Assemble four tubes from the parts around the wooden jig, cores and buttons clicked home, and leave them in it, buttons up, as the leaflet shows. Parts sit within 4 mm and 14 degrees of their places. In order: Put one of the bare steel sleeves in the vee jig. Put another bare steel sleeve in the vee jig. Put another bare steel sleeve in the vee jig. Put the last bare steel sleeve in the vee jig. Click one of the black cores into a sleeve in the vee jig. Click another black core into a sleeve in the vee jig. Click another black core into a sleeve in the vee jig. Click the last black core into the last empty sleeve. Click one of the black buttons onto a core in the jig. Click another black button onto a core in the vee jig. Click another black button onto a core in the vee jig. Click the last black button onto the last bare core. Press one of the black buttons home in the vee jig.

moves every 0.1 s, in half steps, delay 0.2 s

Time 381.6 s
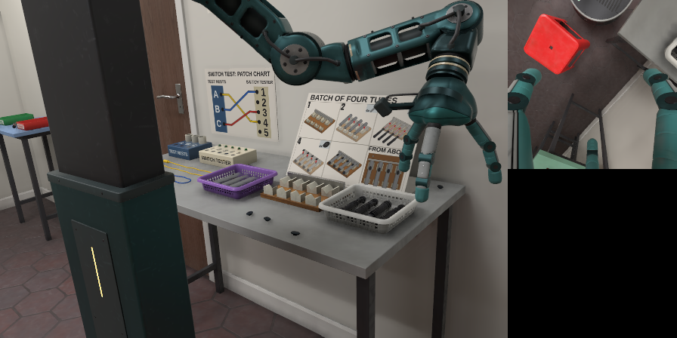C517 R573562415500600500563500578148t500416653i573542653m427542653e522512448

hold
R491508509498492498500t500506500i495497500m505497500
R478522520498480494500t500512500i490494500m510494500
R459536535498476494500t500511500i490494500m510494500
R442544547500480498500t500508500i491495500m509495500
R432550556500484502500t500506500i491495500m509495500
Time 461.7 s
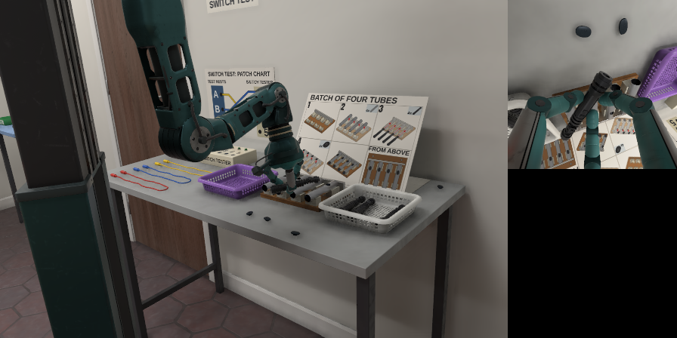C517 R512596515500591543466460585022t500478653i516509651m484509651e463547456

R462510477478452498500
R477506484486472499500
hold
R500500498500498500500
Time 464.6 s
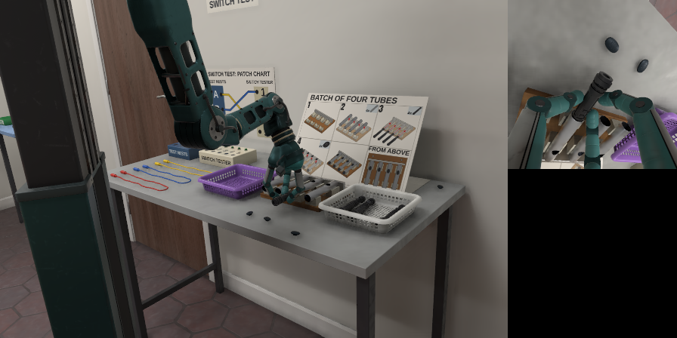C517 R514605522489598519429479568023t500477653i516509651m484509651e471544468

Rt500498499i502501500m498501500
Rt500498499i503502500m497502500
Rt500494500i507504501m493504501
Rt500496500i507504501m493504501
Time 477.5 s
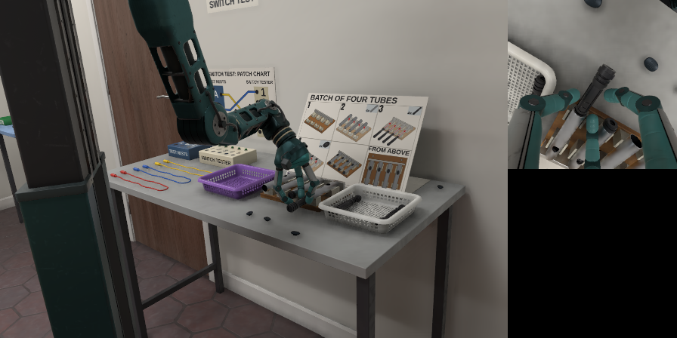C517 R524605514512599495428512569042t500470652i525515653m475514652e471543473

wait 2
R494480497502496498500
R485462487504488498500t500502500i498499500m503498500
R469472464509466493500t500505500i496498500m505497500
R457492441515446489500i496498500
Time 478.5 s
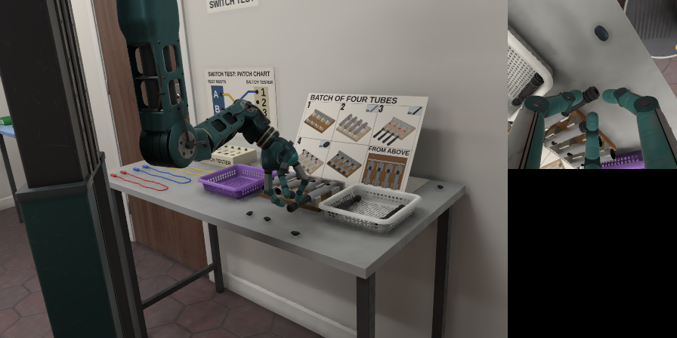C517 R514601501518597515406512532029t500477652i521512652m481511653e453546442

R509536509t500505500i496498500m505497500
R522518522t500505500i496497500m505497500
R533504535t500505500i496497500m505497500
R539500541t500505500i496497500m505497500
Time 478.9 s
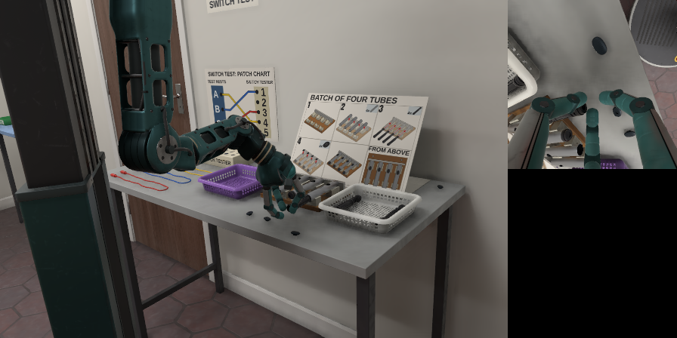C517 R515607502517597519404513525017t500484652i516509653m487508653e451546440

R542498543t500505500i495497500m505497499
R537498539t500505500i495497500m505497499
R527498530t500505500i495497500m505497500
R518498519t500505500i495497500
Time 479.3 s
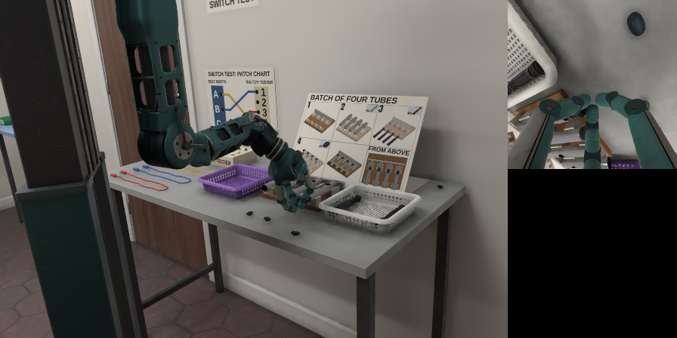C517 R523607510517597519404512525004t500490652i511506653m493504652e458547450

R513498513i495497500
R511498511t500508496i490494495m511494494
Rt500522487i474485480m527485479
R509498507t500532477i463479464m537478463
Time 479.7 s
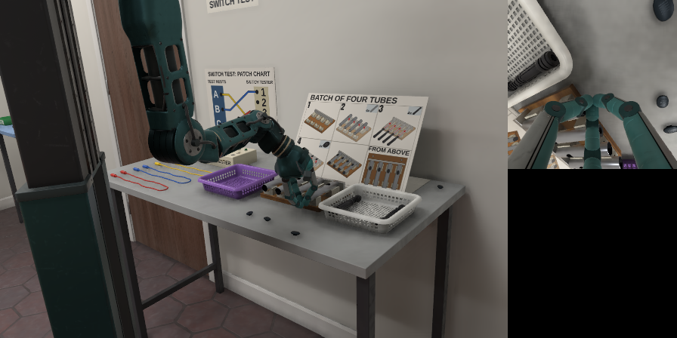C517 R526607513517597518404512525000t500492654i508504654m494504654e460547453

Rt500535472i461477457m540477455
Rt500534473i461478458m540477456
R506498503i462478459m539477457
R500498498t500525482i470483472m531482471
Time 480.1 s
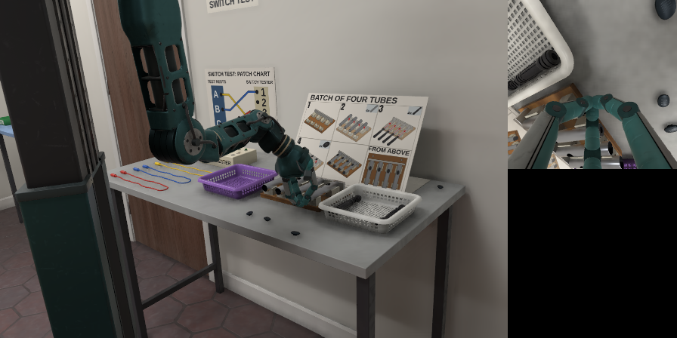C517 R526607513517597518404512525000t500494652i505503652m495503653e461547454

R491500489t500507494i489494491m511494490
R485502483t500493500i505503500m495503499
R482496481t500492500i507504500m493504500
R487470487
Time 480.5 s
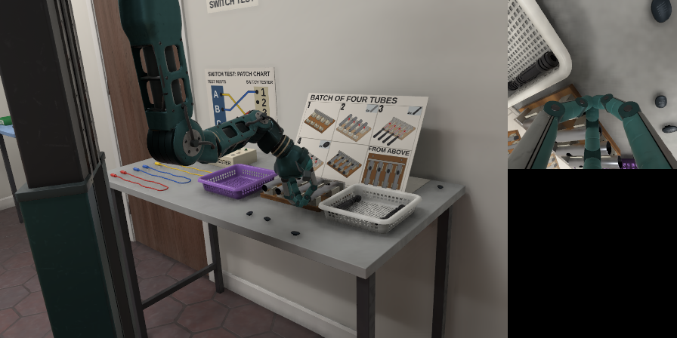C517 R524607511517597519404512525000t500492652i507504652m493504652e459547451

R499448492500504500500i503502501
R536448497495520506500t500494500i506503500m494504500
R576464500487538515500t500489500i510506500m490506500
R609484503484552523500t500488500i511506500m489506500
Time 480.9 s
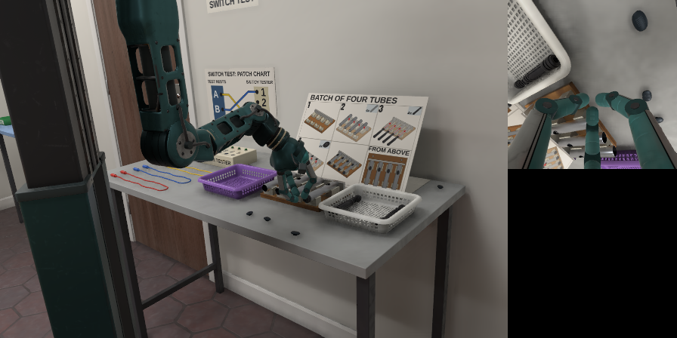C517 R525598509517597517406512531014t500484652i513508652m487508652e460547452

R621494504484558525500
R604498502488548521500
R574498498491534517500
R538496497495520508500
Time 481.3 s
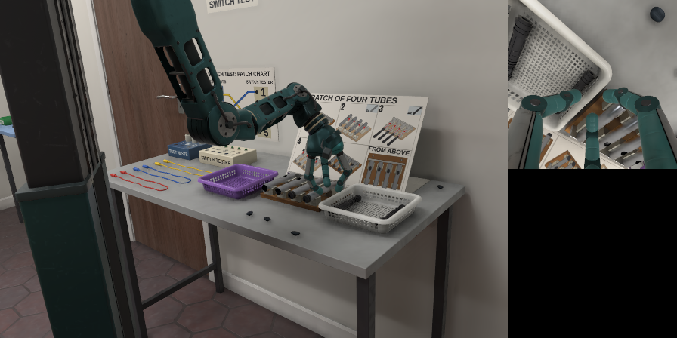C517 R548597509504600503422501563037t500473652i523513652m477513652e483540474

hold
hold
hold
R515498487
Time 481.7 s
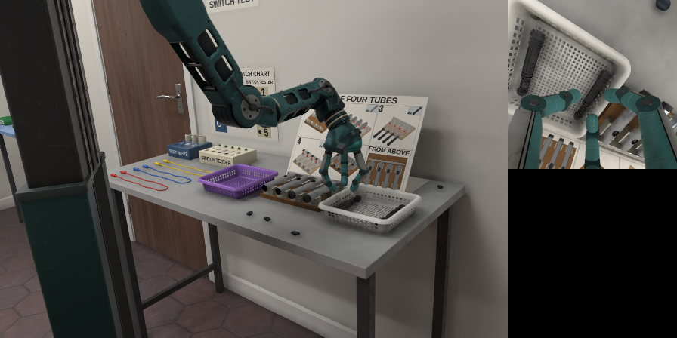C517 R552596509500600500428500569038t500473652i524514652m476514652e490536478

R534494469
R552488454502498500500
R562486443
R565484437500498500500
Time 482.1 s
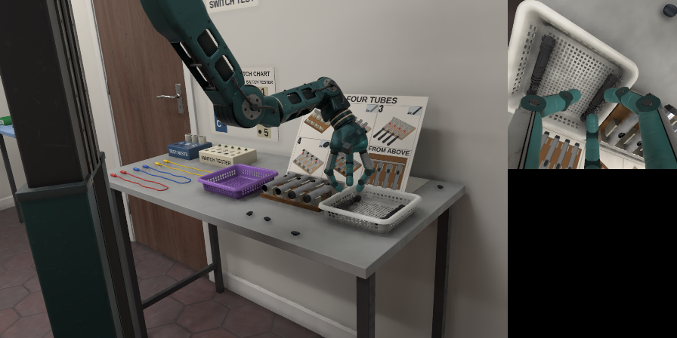C517 R559595503500600500427500569038t500473652i524514652m476514652e493535476

R563486439
R550488452500498498500
R535492467
R519494482
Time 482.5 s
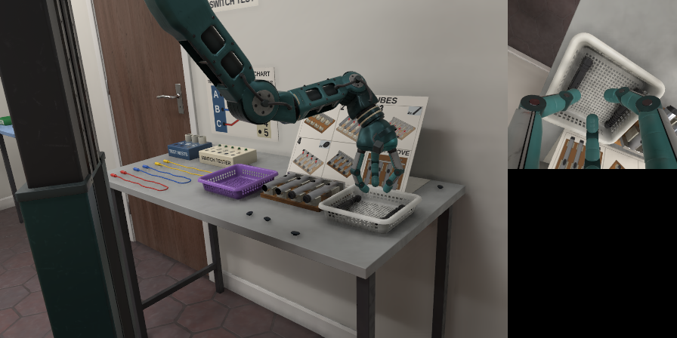C517 R571592491500600501427499568038t500472652i524514652m476514652e500533472

hold
hold
hold
hold
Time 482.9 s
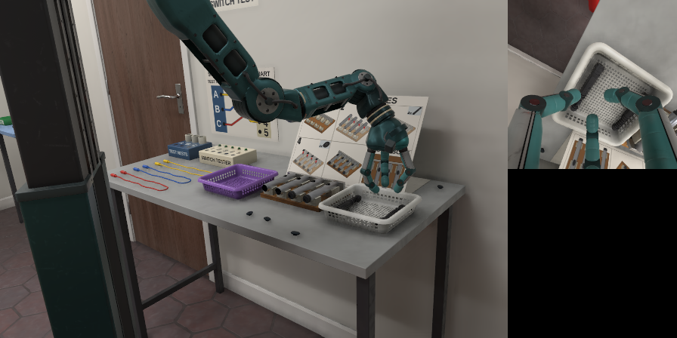C517 R574591489500600501426500568038t500472652i524514652m476514652e501532471

R500510500e502508502
R500522500e502520502
R500528500e502528502
R500520500e502524500
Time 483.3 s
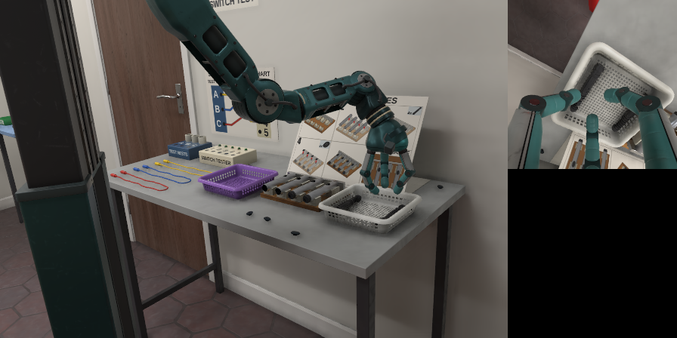C517 R574594489500600501426500568038t500472652i524514652m476514652e501534471

R500508500
hold
hold
hold
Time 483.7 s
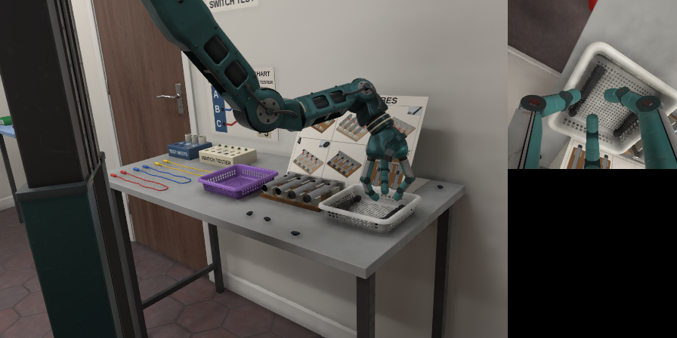C517 R574596489501600501426500568038t500472652i524514652m476514652e501537471

hold
R498516504489500491500
R495534508478500480500
R493546511471502470500
R493548513471502468500
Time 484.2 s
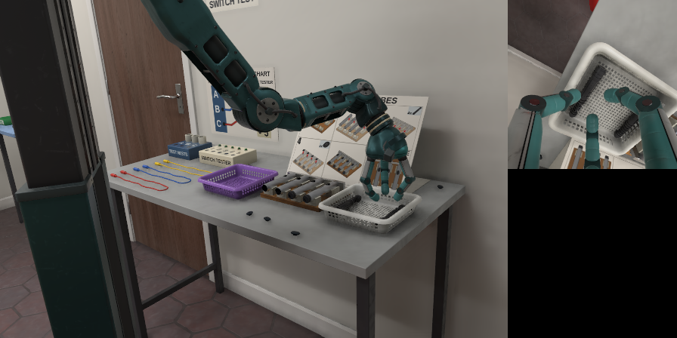C517 R574597489503600498426504568038t500472652i524514652m476514652e501537472

R495544510478500476500
R498538506487498487500
R496526504
R491516509
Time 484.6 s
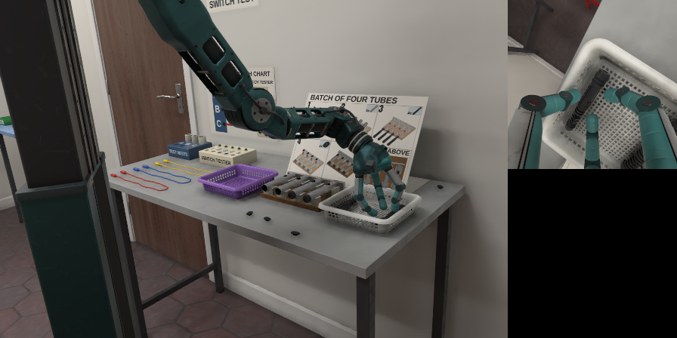C517 R573608491523595478431532564038t500472652i524514652m476514652e497536479

R487508513
R485504513
R491504507509502509500
R498504498518502519500m498501501
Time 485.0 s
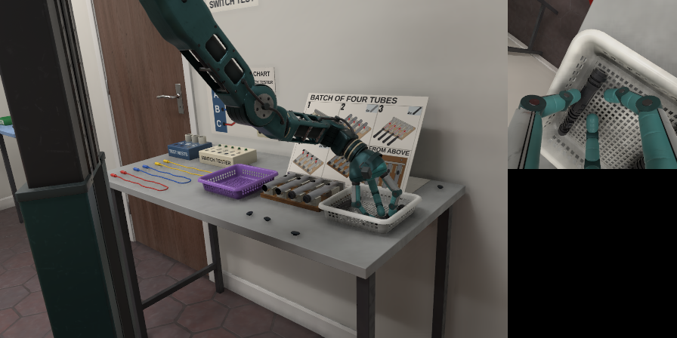C517 R571611493525594477431534564037t500472652i523513652m477513652e497536481

R505506494520500522500i501501501
R507506491520498522500t500499500i499499500m501499500
R505504494513500515500i494496500m506496500
Rt500501500i499499500m501499500
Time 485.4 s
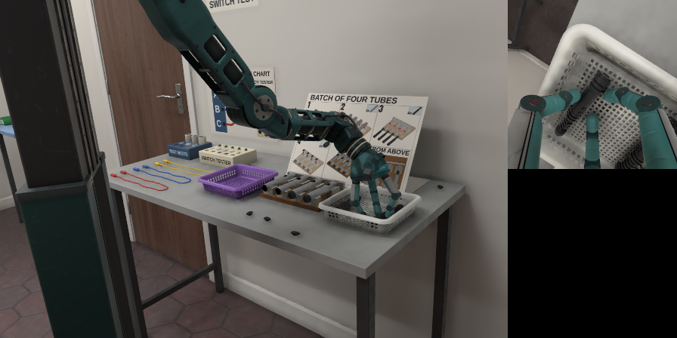C517 R571611493515598486428520567038t500472652i523513652m477513652e498536478

Rt500505499i496498498m504498498
Rt500506499i497498498m503498498
hold
hold
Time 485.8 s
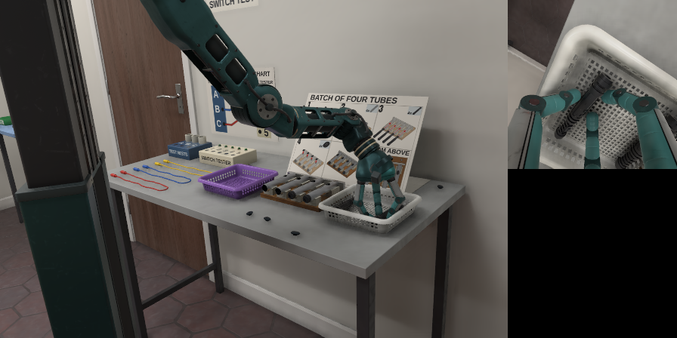C517 R571612493508599492427512568030t500474652i519511651m481511651e500536476

Rt500502500i498499500m502499500
R500498500
R500486500t500503499i498499500
R500472500i498499499m502499499
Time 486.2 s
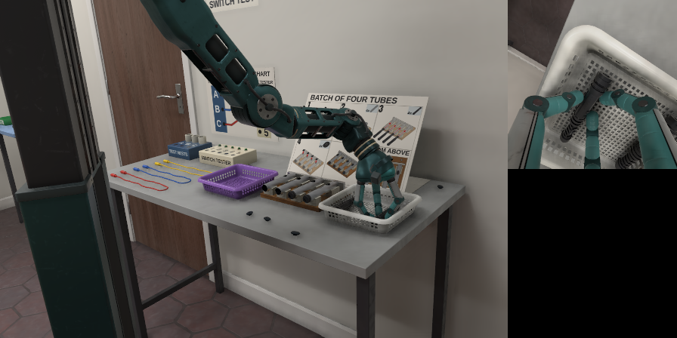C517 R571612492508599492427512568025t500477652i517510651m483510651e500536476

R500452500t500503499i498499499
R498440500m502499499
R500442500m502499500
R500454500
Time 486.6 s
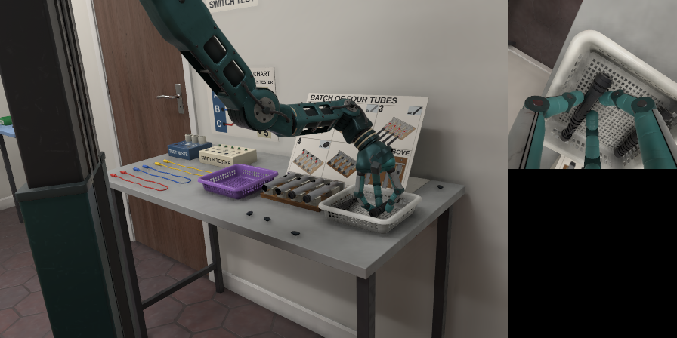C517 R571603493508599492427512568024t500477652i517510651m483510650e498538475

R500476498
hold
R500500500
hold
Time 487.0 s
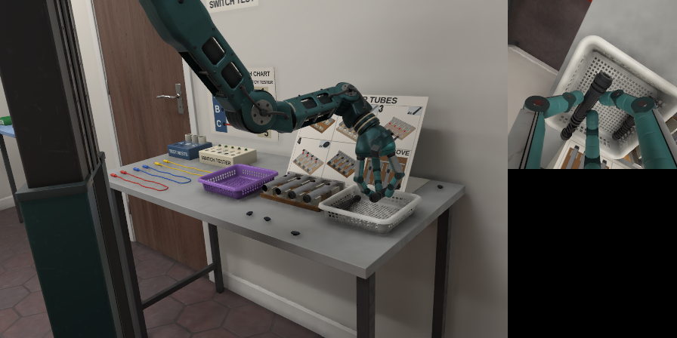C517 R571597492508599492427512568024t500477652i517510651m484510651e497538475

R496500502
R473498510504500506500
R445496519511500509500
R416494529517500515500
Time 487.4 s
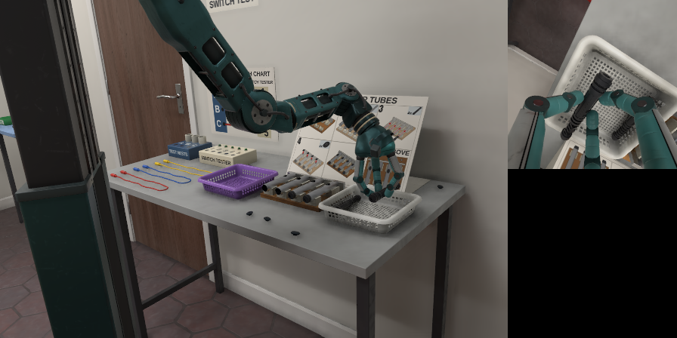C517 R569596493507600493427510568024t500477652i517510650m484509651e496539474

R393494537522500520500
R385494541522500522500
R383494544524500522500
R383494542524500522500
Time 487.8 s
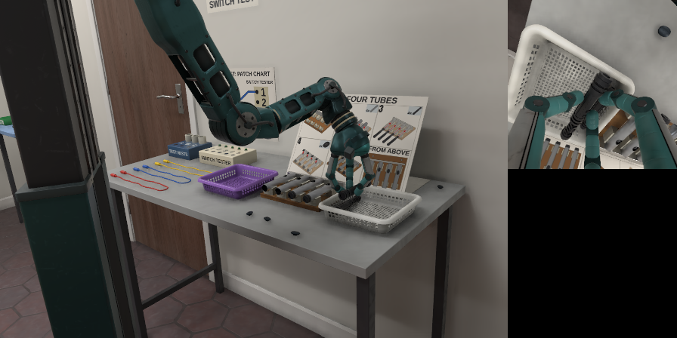C517 R551595500496600505427494568024t500477652i517510650m484509651e488543471

R383496542524500524500
R385498541524502524500
R383500542522502524500
R383502544522502524500
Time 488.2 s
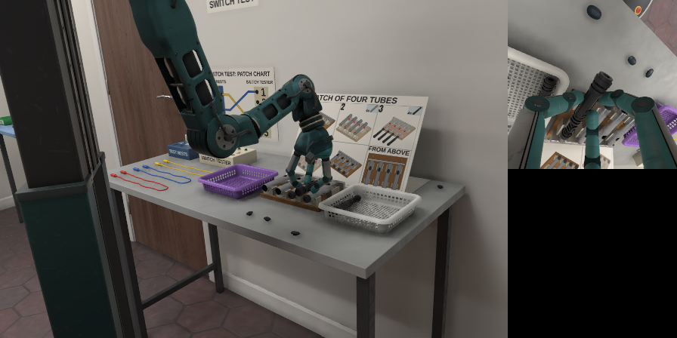C517 R523594511480595524431469565024t500477652i517510650m484509651e475549465

R383504544524500522500t500503499m502498499
R385512541524500522500
R391520539522502522500
R414520531518502519500
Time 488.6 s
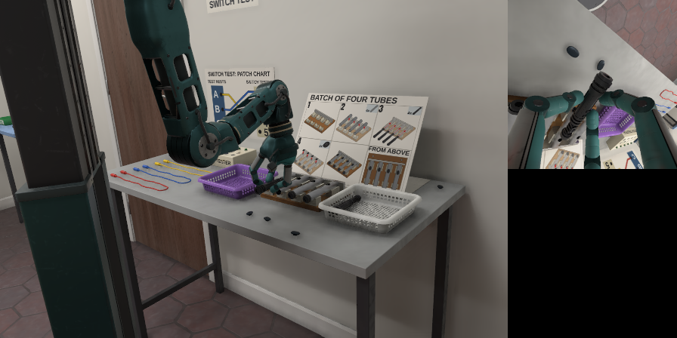C517 R500595519467587537436451559024t500477652i517510650m484509651e467551461

R438518523513502513500
R469512513509502507500
R490506505
hold
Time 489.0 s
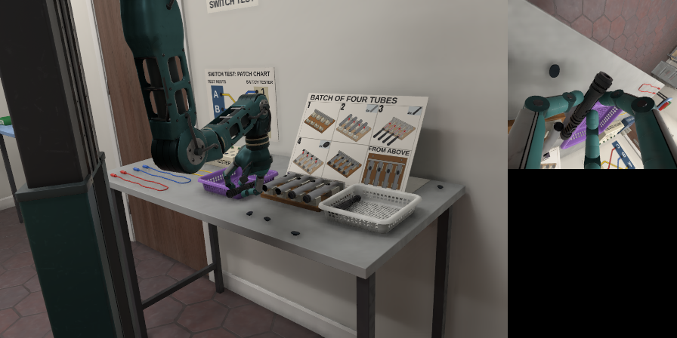C517 R483598525459578547443437554024t500477652i517510650m484509651e460552454

hold
R504518504502498500500
R506536505
R511534509502500502500
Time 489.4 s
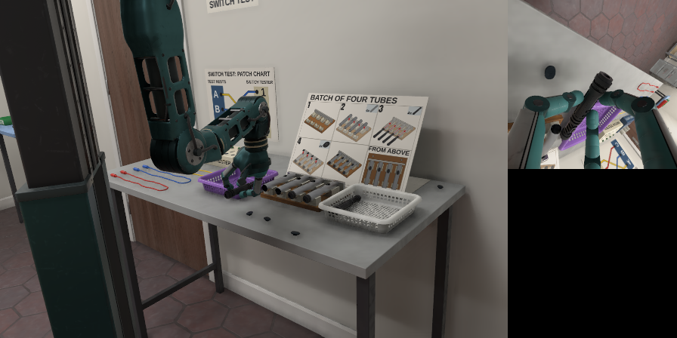C517 R483600526458577548444437553024t500477652i517510650m484509651e460552454

R515518515
R515506517
R513500515
R515498515i499498500
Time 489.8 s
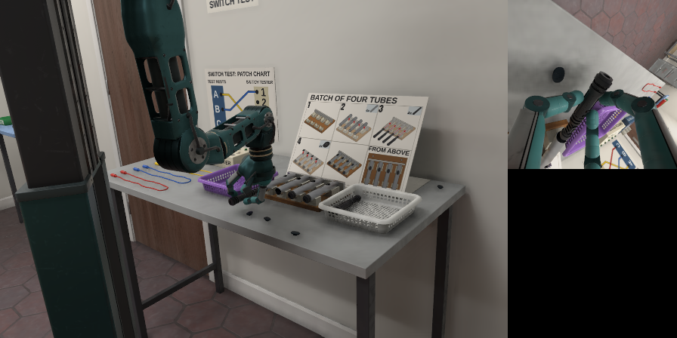C517 R486605529457576549444435552024t500477652i517510650m484509651e462551456

R520498518
R524498526
R529498530t500504499i499498500
R526498528i499498500
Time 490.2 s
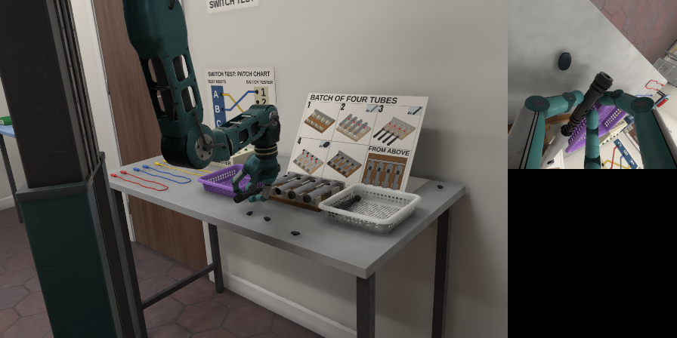C517 R490605533457576549444436552023t500477652i517510651m485509651e466551461

R520498520i498497499
R515498517500500498500i498497499
R515500515i499497499
R509500509i499497499
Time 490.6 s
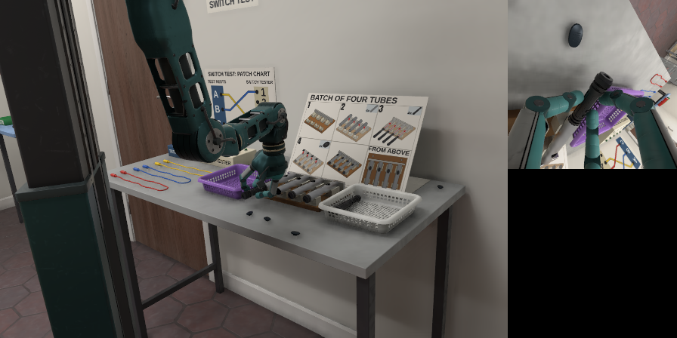C517 R495604538457576548444436552023t500477652i516509651m485509651e470549466

Ri499497499
Ri499497499
Ri499497499
Rt500503499i499498499
Rt500501500i500499500m501500500
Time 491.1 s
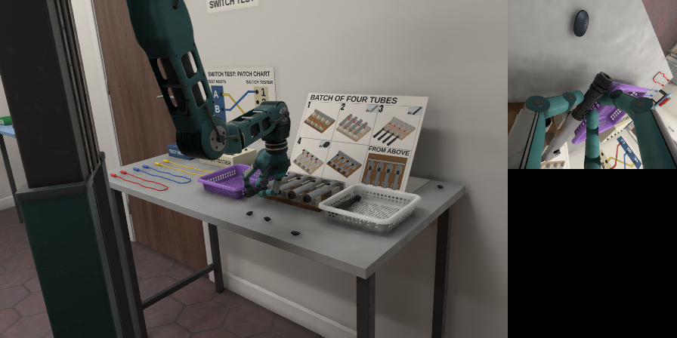C517 R496604539458577548444436552023t500477652i516509651m485509651e471549467

Rt500499500i501500500m499500500
Rt500499500i501501500m499501500
Rt500498500i502501500m498501500
Rt500498500i503502500m497502500
Rt500495499i506504500m493504500
